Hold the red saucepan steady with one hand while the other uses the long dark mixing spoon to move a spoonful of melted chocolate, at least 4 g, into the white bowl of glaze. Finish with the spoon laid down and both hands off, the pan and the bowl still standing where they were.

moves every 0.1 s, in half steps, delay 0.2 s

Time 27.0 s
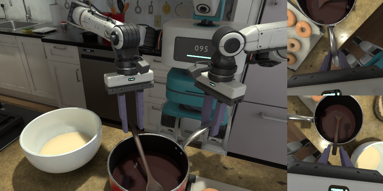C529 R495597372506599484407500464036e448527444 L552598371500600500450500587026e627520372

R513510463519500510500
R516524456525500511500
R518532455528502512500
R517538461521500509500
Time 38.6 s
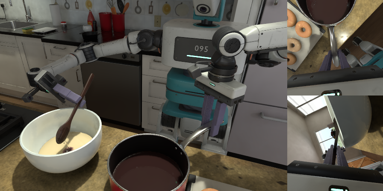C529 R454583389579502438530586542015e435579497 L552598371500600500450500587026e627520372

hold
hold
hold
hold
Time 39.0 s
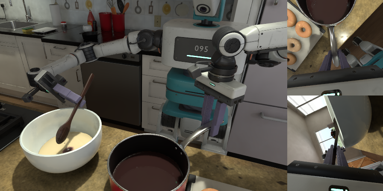C529 R454583389579502438530586542015e435579497 L552598371500600500450500587026e627520372

R504498500500496512500
R510496501501490525500e498504485
R520494502504484544500e496508470
R524492502503478558500
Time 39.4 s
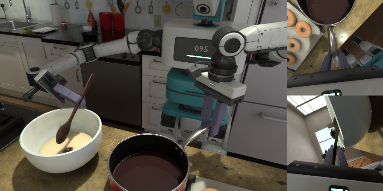C529 R454583389580507440524587542015e435579496 L552598371500600500450500587026e627520372

R523490503505474569500
R519492505505474573500
R512492505503474574500
R509490504504472571500
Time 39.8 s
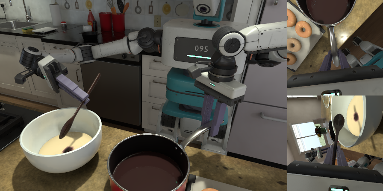C529 R459582390577545455476586545015e433575485 L552598371500600500450500587026e627520372

R514492501502470568500e498464425
R520496495502468564500e502460435
R536502486500464553500e505458437
R555506475500460544500e511454434
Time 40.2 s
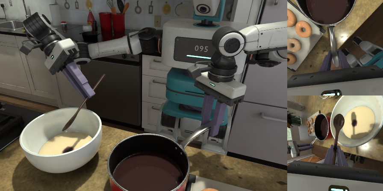C529 R462580390550581471427558536015e432568469 L552598371500600500450500587026e627520372

R568510466500456537500e517450428
R574512460500454532500e524446426 Le500502500
R577510454499454531500e532440424
R577506449499454531500e544434420
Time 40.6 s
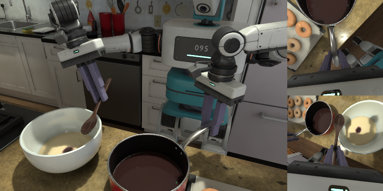C529 R475582384528595484405530509015e436557453 L552598371500600500450500587026e627520372

R573504447501456530500e555430420
R567502448499458526500e562444423
R552500458499468519500e552460445
R533500474498480513500e535468468
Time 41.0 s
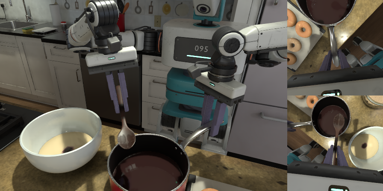C529 R491583373509599492403507476015e448543435 L552598371500600500450500587026e626520372

R515498487499492505500e516480488
hold
R500500500500500500500
hold
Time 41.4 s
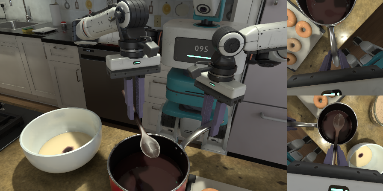C529 R498583368502600492407499463015e453539431 L552598371500600500450500587026e627520372

hold
hold
hold
hold
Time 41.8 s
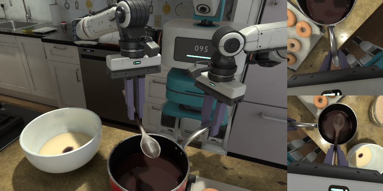C529 R497583368502600492407499463015e453539431 L552598371500600500450500587026e627520372

hold
hold
hold
hold
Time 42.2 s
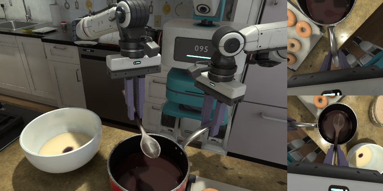C529 R497583368502600492407499463015e453539431 L552598371500600500450500587026e627520372

hold
hold
hold
hold
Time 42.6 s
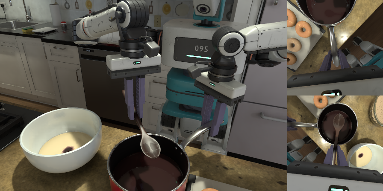C529 R497583368502600492407499463015e453539431 L552598371500600500450500587026e627520372

hold
hold
hold
R501508497508500502500
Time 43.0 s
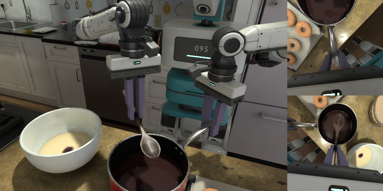C529 R497583368502600492407499463015e453539431 L552598371500600500450500587026e627520372

R501518495517500506500e527490478
R504530491524500509500e545482462
R505534488529500514500e561484454
R505538485530500513500e571490450
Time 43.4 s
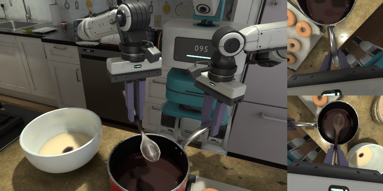C529 R498586367499600501407499463015e459537426 L552598371500600500450500587026e627520372

R505540485529500511500e574496453
R502542492521500509500e555504466
R502542496513500506500e532512479
R501538495
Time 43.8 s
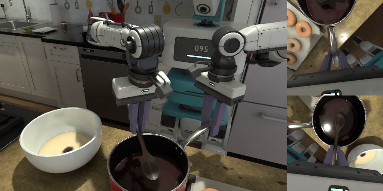C529 R499594365491597523407500463015e473536416 L552598371500600500450500587026e626520372

R502534492
R504526486497500499500
R507516480492500498500
R509512476488500495500
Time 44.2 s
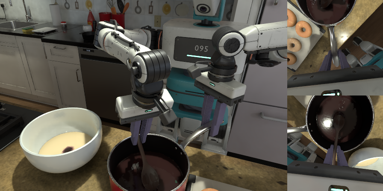C529 R499602363489596527407499463015e476540413 L552598371500600500450500587026e627520372

R509512476488500495500
R509512476491500496500
R509510476491500496500
R508504482488500495500
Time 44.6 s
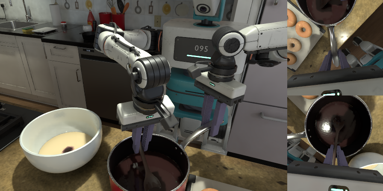C529 R501605358491598519407499463015e475541413 L552598371500600500450500587026e627520372

R506496487483500494500
R501486497476500491500
R496478505470500487500
R494476510466500485500
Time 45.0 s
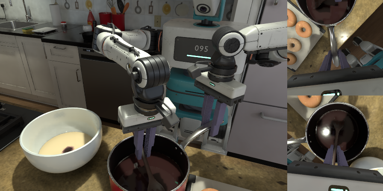C529 R503606355495600508407499463015e469540417 L552598371500600500450500587026e627520372

R495480512467500487500
R497482511467500487500
R497484511470500487500
R498488508477498488500
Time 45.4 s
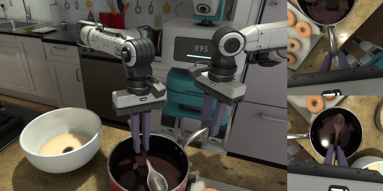C529 R502601357505598483407498464015e452540431 L552598371500600500450500587026e627520372

R500492504484498493500
hold
hold
hold
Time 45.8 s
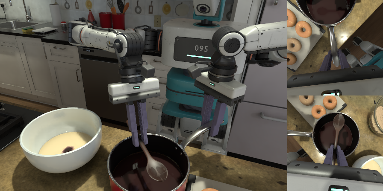C529 R501599358512594467407499463015e446541438 L552598371500600500450500587026e627520372

R498498504508500502500
R494496510515500505500
R495492515524500509500
R494488517530502513500
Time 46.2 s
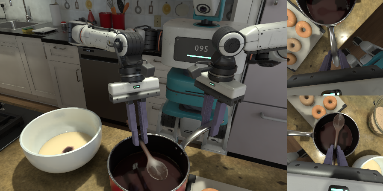C529 R501598359511595471407499463015e447540436 L552598371500600500450500587026e627520372

R496488516534500515500
R495488515536500514500
R494488510535500512500
R496490509533500513500
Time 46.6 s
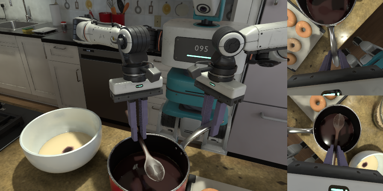C529 R500596362502600494407499463015e458536427 L552598371500600500450500587026e627520372

R499496505530500513500
R499506503528500512500
R499520503521500509500e549502472
R500532500513500506500e534500483
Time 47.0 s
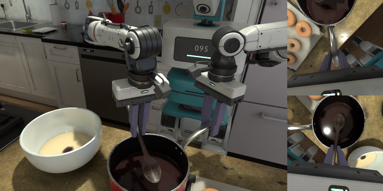C529 R499594364493598519407500463015e471536417 L552598371500600500450500587026e627520372

R500534496e518506487
R502532492e508512491
R505526485495500499500e503508494
R509518479491500496500
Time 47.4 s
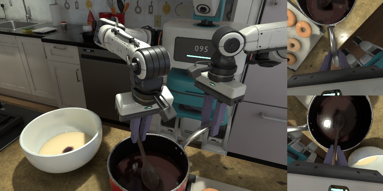C529 R499601364489596527407500463015e476537414 L552598371500600500450500587026e627520372

R509514476488500495500
R508512474489500497500
R508510474491500496500
R509508476490500494500
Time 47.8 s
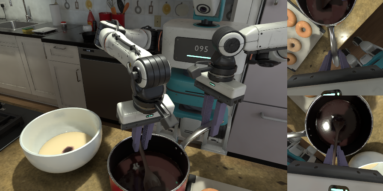C529 R501605359491597521407499463015e476539413 L552598371500600500450500587026e627520372

R508502482485500495500
R505496488483500494500
R499486498476500491500
R497478506470500487500
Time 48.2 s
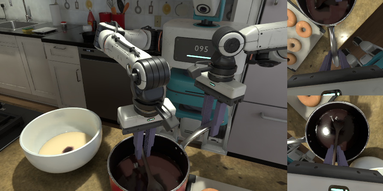C529 R503606355495599512407499463015e473539415 L552598371500600500450500587026e627520372

R495476512466500485500
R496480514467500487500
R495482512467500487500
R496484509470500487500
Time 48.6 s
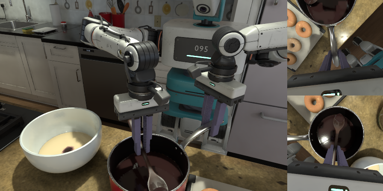C529 R502602356503599488407499463015e456536428 L552598371500600500450500587026e627520372

R499488505478500490500
R502492503487500494500
R501498502494500497500
hold
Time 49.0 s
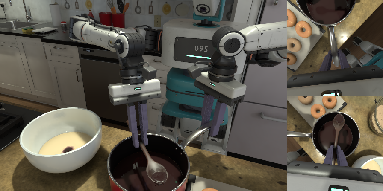C529 R501599358511594469407499464015e447538438 L552598371500600500450500587026e627520372

hold
hold
hold
hold
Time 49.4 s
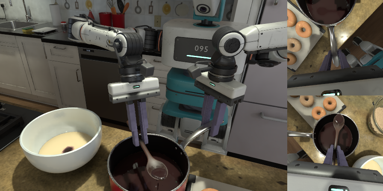C529 R501598358512594467407499464015e446538439 L552598371500600500450500587026e627520372

hold
hold
R499490505
R495480512
